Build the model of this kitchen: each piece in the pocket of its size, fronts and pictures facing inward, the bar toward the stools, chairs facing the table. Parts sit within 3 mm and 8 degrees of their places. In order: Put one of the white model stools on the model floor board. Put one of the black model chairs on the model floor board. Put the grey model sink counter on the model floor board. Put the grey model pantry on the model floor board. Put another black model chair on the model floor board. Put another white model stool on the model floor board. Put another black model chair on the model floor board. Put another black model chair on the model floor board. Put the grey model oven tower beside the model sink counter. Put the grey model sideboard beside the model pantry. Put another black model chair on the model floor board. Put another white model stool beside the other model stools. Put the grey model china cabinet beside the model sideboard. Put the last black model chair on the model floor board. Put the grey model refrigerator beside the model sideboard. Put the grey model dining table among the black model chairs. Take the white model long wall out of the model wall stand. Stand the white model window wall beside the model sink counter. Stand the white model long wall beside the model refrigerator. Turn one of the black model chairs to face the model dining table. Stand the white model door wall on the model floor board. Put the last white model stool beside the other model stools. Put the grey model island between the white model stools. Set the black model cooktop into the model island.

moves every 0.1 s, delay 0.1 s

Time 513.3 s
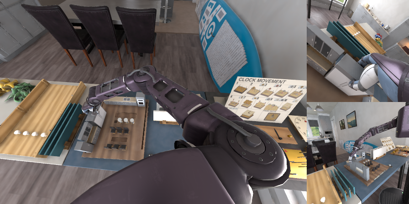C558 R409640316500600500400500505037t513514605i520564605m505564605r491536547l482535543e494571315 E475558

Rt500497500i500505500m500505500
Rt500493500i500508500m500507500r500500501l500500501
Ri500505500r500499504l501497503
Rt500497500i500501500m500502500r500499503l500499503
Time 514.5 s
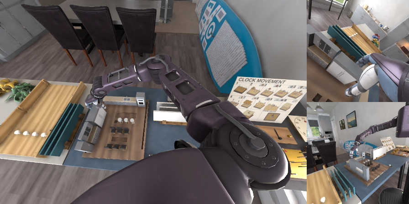C558 R422628321500600500400500506070t512498605i520580606m506580605r491535554l482533550e506564323 E475558

R558499521499501499500e554490513
R557500520
R557500520
R558500521500500500500
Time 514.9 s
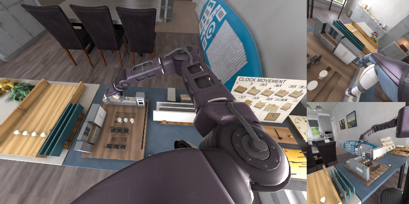C558 R446627330500600499400500507070t512498605i520580606m506580605r491534555l482533550e529560328 E475558

R557500521
R556500521e549492492
R557500521500501499500
R557500522
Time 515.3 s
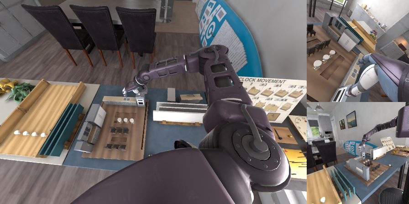C558 R471627339500600500400500507070t512498605i520580606m506580605r491534555l482533550e551558326 E475558

R556500521
R557499521
R557500521
R557500522e531499481
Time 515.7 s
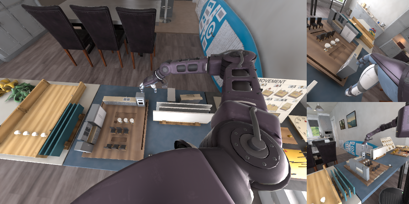C558 R495627349500600499400500508070t512498605i520580606m506580605r491534555l482533550e569558320 E475558

R555501521501501500500e524500484
R553503520e520501485
R549509518500500499500
R542517516500500499500
